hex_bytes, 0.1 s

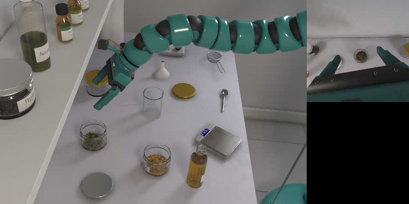R -128 695 860, -63 77 -10, -16 0 99, 110. Camera 1665, 3 64 77, 100 -5 0

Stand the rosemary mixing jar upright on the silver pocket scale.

7BE7FD85F800800800000
